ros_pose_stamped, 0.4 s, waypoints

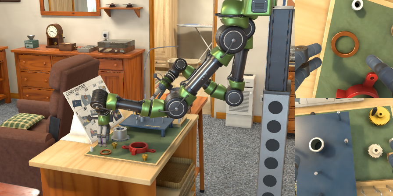R 542 -91 170, 57 0 -82, 0 -100 0, 126, tips 0 -75 146, 12 74 147, -12 74 147. L 639 343 73, 0 2 -100, 18 -98 -2, 65, tips 0 42 145, 12 -40 147, -12 -40 147. Base. Camera -162 1936 795, 33 -90 -28, -94 -34 -1
right_pose: {position: {x: 0.5421, y: -0.0913, z: 0.1695}, orientation: {x: -0.954, y: 0.001, z: -0.301, w: 0.000}}
right_gripper: {position: 0.1261}
right_thumb: {thumb_x: 0.0000, thumb_y: -0.0749, thumb_z: 0.1456}
right_index: {index_x: 0.0115, index_y: 0.0737, index_z: 0.1467}
right_middle: {middle_x: -0.0115, middle_y: 0.0737, middle_z: 0.1467}
left_pose: {position: {x: 0.6390, y: 0.3432, z: 0.0735}, orientation: {x: -0.996, y: -0.090, z: 0.000, w: 0.011}}
left_gripper: {position: 0.0648}
left_thumb: {thumb_x: 0.0000, thumb_y: 0.0416, thumb_z: 0.1454}
left_index: {index_x: 0.0115, index_y: -0.0403, index_z: 0.1469}
left_middle: {middle_x: -0.0115, middle_y: -0.0403, middle_z: 0.1469}
base: {forward: 0.0000, left: 0.0000, turn_left: 0.000}

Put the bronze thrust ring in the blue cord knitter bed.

right_pose: {position: {x: 0.5419, y: -0.0915, z: 0.1692}, orientation: {x: -0.954, y: 0.001, z: -0.301, w: 0.001}}
right_index: {index_x: 0.0115, index_y: 0.0736, index_z: 0.1467}
right_middle: {middle_x: -0.0115, middle_y: 0.0736, middle_z: 0.1467}
left_pose: {position: {x: 0.6411, y: 0.3424, z: 0.0304}, orientation: {x: -0.996, y: -0.090, z: 0.000, w: 0.011}}
left_gripper: {position: 0.0651}
left_thumb: {thumb_x: 0.0000, thumb_y: 0.0421, thumb_z: 0.1455}
left_index: {index_x: 0.0115, index_y: -0.0400, index_z: 0.1467}
left_middle: {middle_x: -0.0115, middle_y: -0.0400, middle_z: 0.1467}
